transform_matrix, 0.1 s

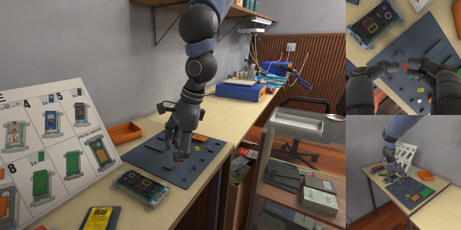R 578 56 832, 24 14 -96, 85 -52 14, 15, tips 0 -19 158, 15 18 160, -15 18 160. Camera 208 386 1150, 69 -62 -37, -67 -74 -2
matrix: 0.474 0.846 0.245 0.578 0.845 -0.515 0.143 0.056 0.247 0.139 -0.959 0.832; gripper: 0.015; thumb: 0.000 -0.019 0.158; index: 0.015 0.018 0.160; middle: -0.015 0.018 0.160

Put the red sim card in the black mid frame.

matrix: 0.247 0.957 0.155 0.581 0.961 -0.262 0.086 0.033 0.122 0.127 -0.984 0.814; thumb: 0.000 -0.020 0.158; index: 0.015 0.019 0.160
